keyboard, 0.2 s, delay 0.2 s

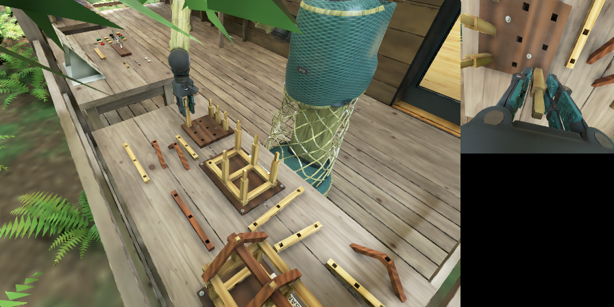R -204 633 957, 0 100 0, -81 0 -58, 30. Base. Camera 743, 0 69 72, 100 0 0

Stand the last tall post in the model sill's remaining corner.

> r4 x20
